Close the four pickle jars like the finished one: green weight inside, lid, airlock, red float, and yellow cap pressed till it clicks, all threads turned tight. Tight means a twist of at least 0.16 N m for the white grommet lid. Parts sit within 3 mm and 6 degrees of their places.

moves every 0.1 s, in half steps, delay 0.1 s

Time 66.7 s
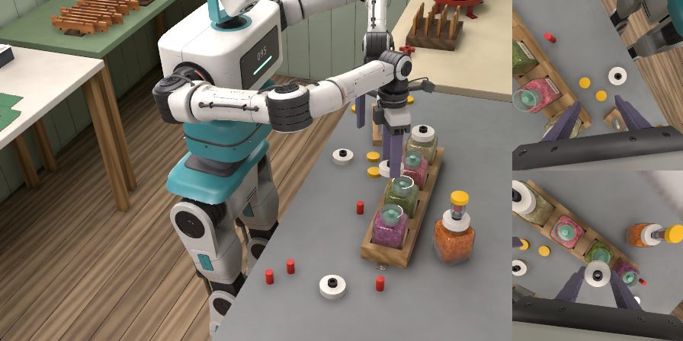C537 R569737554501599487510487401058e507666519 L564750614501600500427501568082e572672688

R513526498 L430534519500406503500
R501518498 L439534516500418503500e502516494
R498508499 L451536513500436500500e504516490
L472534508500464500500e504516493
L490530502
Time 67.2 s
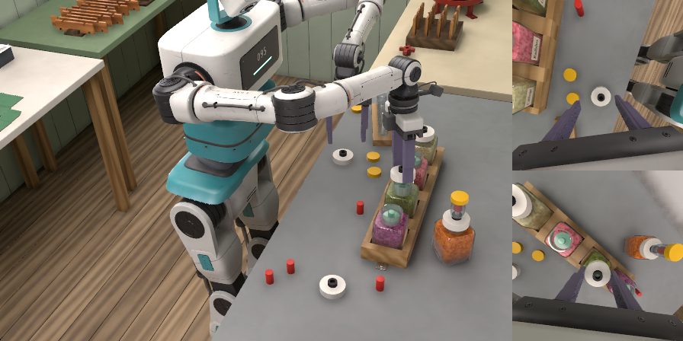C537 R574741553503599485516485402058e509669522 L546759618501600500400501496082e573677687

L500518500
hold
hold
hold
R500510500
R500520500
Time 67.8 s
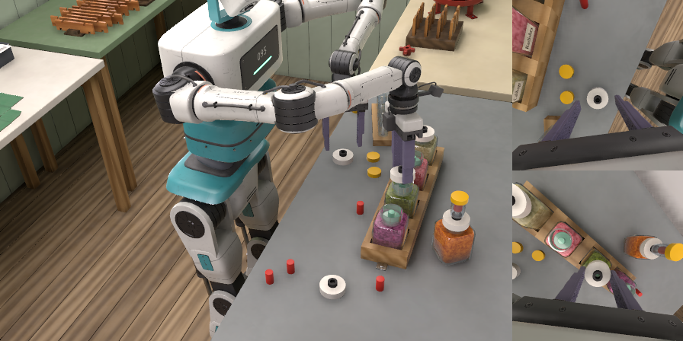C537 R574741553503599485515485402058e509669522 L545763619500600500400500491082e573679686

R500518500
R501508498
R501502496
R501500493
R501500496509500502500
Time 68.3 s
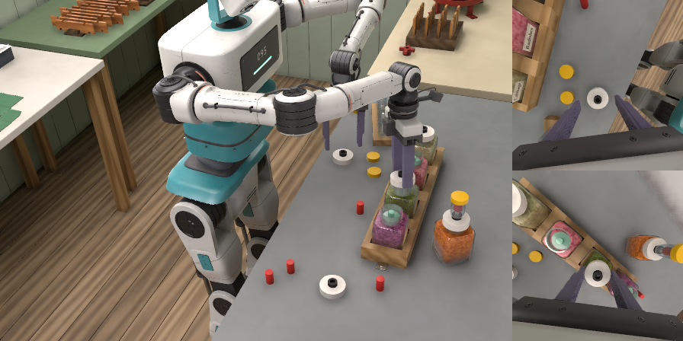C537 R574744552503599485515485402058e510670521 L545763619500600500400500491082e573679686

R501502498519500503500
R501504498521500503500
R500506500517502502500
R500508500510510501500
R499512502503522500500
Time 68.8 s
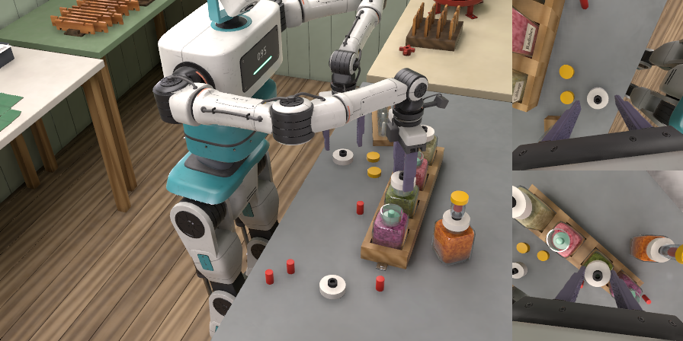C537 R574745552500600499515499401058e507673517 L545763619500600500400500491082e573679687

R499508502500540500500
R499506502500562500500
R498506499500584500500
R497506500500600500500e500494500
R497506500500608500500
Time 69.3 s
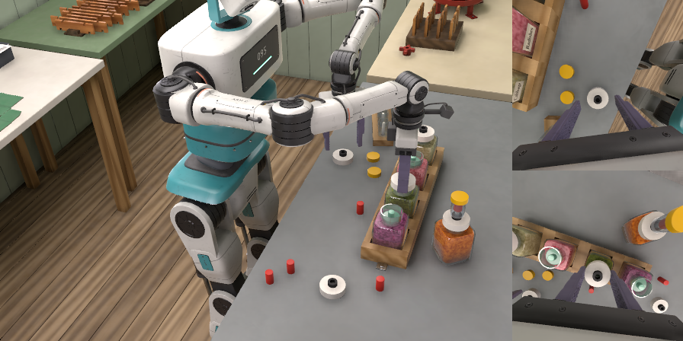C537 R574746552500600500469500405058e507674517 L545763619500600500400500491082e573679687

R497506500500610500500
R498506499500610500500
R498506499500610500500
R497506500500610500500e499488502
R497506500500608500500 L501500498
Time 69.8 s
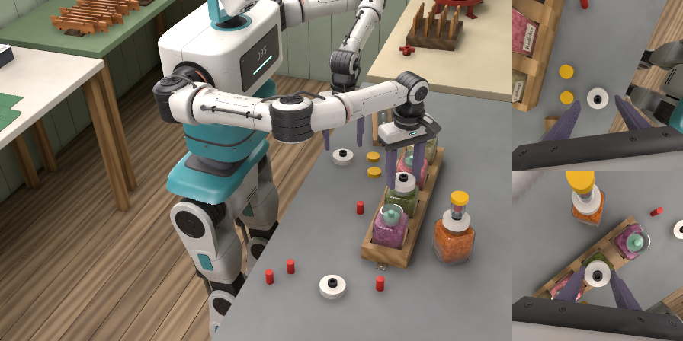C537 R574746552500600500403500477058e508672518 L545763619500600500400500491082e573679686

R497506500500608500500
R497506500500610500500
R497506500500610500500 L500500500
R497506500500610500500
R497506500500610500500
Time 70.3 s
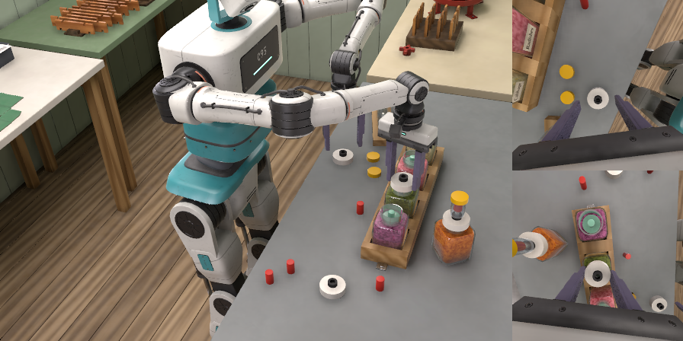C537 R574747552500600500430500571058e508670518 L545763619500600500400500491082e573679686

R497506500500608500500
R497506500500608500500e499490502
R497506500500610500500
R497506500500610500500
R497506500500610500500
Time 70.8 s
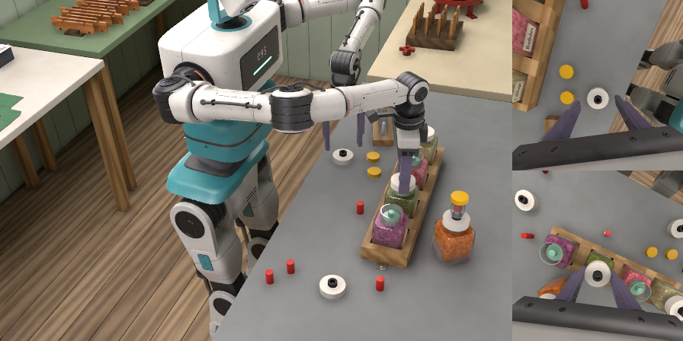C537 R574747552500600500524500597058e508667519 L545763619500600500400500491082e573679687

R497506500500610500500
R497506500500608500500e499486504
R497506500500608500500
R497506500500610500500
R497506500500610500500
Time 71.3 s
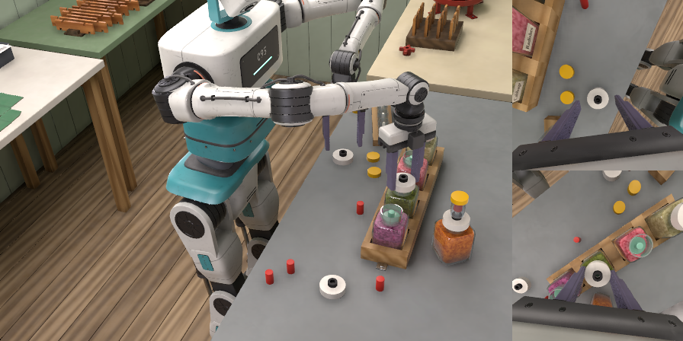C537 R574747552500600500595500530058e508664520 L545764619500600500400500491082e573679687

R497506500500610500500
R497506500500610500500
R498506499500602500500
R498506499500564500500
hold
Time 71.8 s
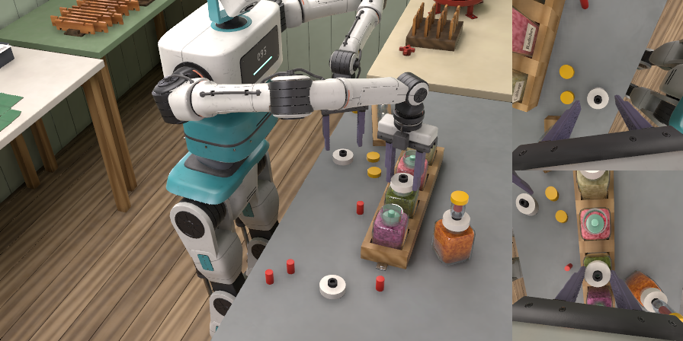C537 R574747552500600500577500436058e508661522 L545763619500600500400500491082e573679687

hold
hold
R500500500
hold
hold
hold
R500500500500500500510
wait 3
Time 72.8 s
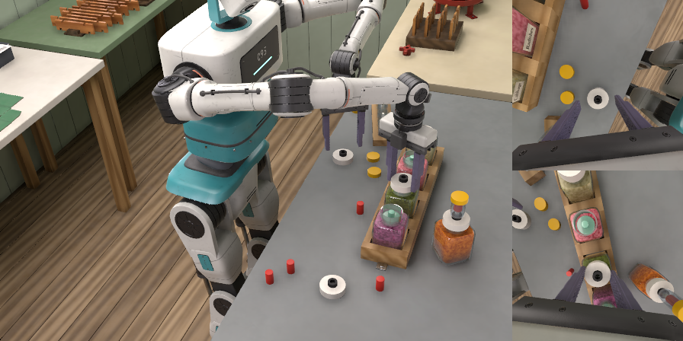C537 R574747552500600500570500429062e508661522 L545763619500600500400500491082e573679687

R500502500500482500500
R498504499500438500500
R498504499500402500500
R500502500500388500500
R499500502500384500500
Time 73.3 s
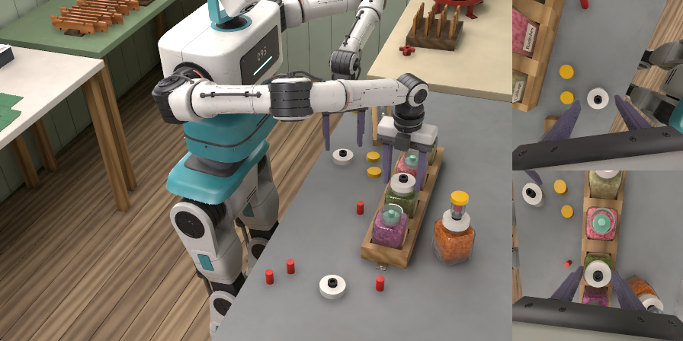C537 R574748552500600500593500463068e508663521 L545763619500600500400500491082e573679687

R500500500500384500500
R500500500501384498500
R500500500500384500500
R500500500498384499500
R502498501500386500500
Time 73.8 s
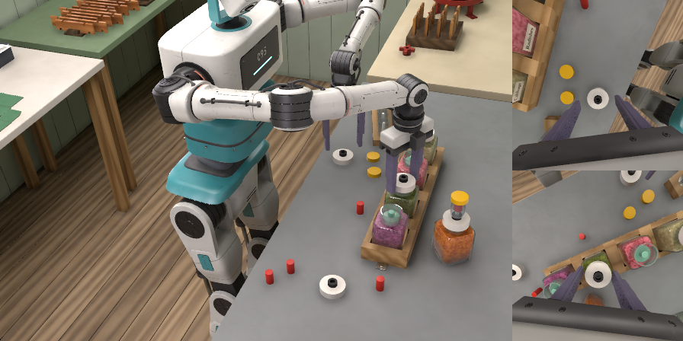C537 R574748552500600500568500573068e508667519 L545763619500600500400500491082e573679687

R500500500500386500500
R500500500501384498500
R500500500500384500500e497502497
R500498500500384500500
R500498500500384500500
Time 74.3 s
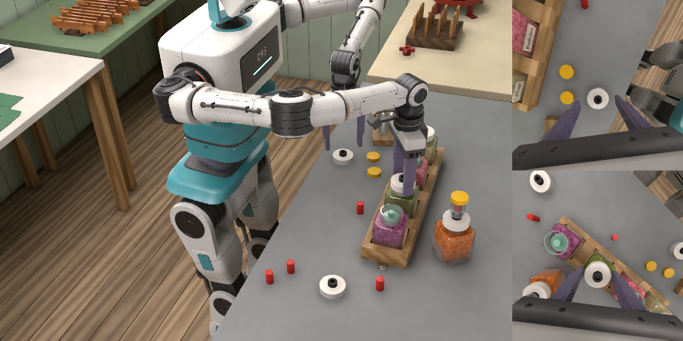C537 R574747552500600500467500594068e508669518 L545763619500600500400500491082e573679687

R500500500500386500500
R500500500500386500500
R500500500500384500500
R500500500500384500500
R500500500500386500500
